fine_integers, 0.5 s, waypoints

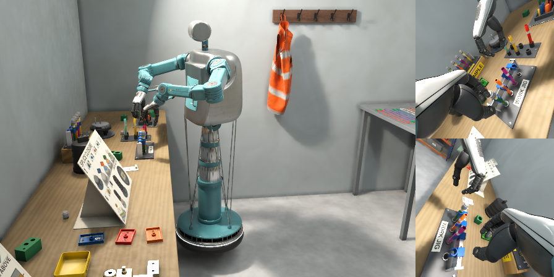R 453 14 1057, 2 3 -100, 72 70 3, 33, tips 15 23 124, 21 71 125, 4 71 125. L 429 195 1052, -1 0 -100, -75 66 1, 22, tips 15 -28 125, 21 -65 125, 4 -65 125. Base. Camera 937 2237 1639, -36 -88 -31, -92 38 0
45279,1442,105676,12175,28876,535,3325,1513,2261,12402,2124,7089,12547,374,7081,12537,42856,19496,105230,12993,-28552,-85,2217,1522,-2792,12474,2131,-6480,12534,363,-6538,12540,0,0,0

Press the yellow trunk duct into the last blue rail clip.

43478,-17658,106587,12074,28974,209,3336,1446,2188,12429,2144,7177,12597,370,7074,12541,44064,839,105006,14427,-27867,-116,2187,1450,-2759,12475,2129,-6444,12536,365,-6464,12540,-5,0,-1
